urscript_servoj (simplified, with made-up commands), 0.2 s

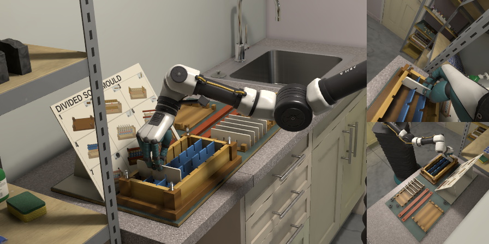R joints 50 20 61 50 -89 -55, 622 -303 115, 5 7 -100, 62 78 9, 0, tips 14 39 124, 23 52 125, 6 54 125, -10 43 56, -22 42 51. Torso joints 451. Base. Camera 595 1069 815, -3 -92 -39, -100 6 -6
servoj([0.8646, 0.3467, 1.0561, 0.8703, -1.5450, -0.9604])
rq_move(255)
set_thumb([0.014, 0.039, 0.124])
set_index([0.023, 0.052, 0.125])
set_middle([0.006, 0.054, 0.125])
set_ring([-0.010, 0.043, 0.056])
set_little([-0.022, 0.042, 0.051])
set_torso([0.451])
set_base([0.000, 0.000, 0.0000])

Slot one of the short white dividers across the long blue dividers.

servoj([0.8405, 0.3424, 1.0380, 0.8672, -1.5014, -0.9837])
set_thumb([0.016, 0.054, 0.119])
set_index([0.021, 0.043, 0.121])
set_middle([0.006, 0.047, 0.121])
set_little([-0.021, 0.041, 0.051])
